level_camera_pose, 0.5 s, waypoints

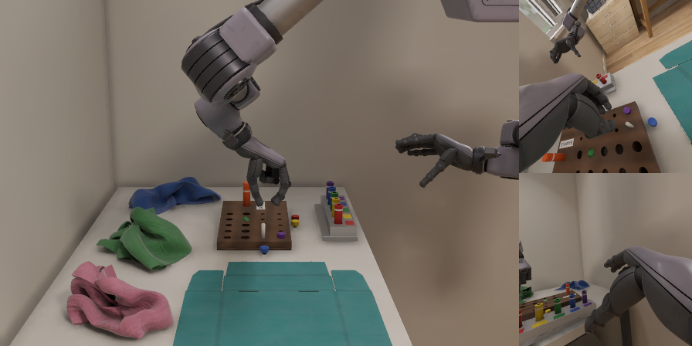R 360 401 1618, -89 44 -6, -36 -62 70, 96, tips 15 -12 123, 26 105 124, 5 106 125, -16 106 122, -40 102 103. L 18 434 1434, 0 100 0, -96 0 -27, 20, tips 15 -30 124, 22 -65 125, 5 -64 125, -11 -40 66, -27 -37 59. Base. Camera 533, 0 25 97, 100 0 0
R590600654411544494464438570096t500500500i500500500m500500500r500500500l500500500 L504609608500600500404500473020t500500500i500500500m500500500r500500500l500500500 B500500500

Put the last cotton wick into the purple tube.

L501611604500600500404500473021m500500501r500500499
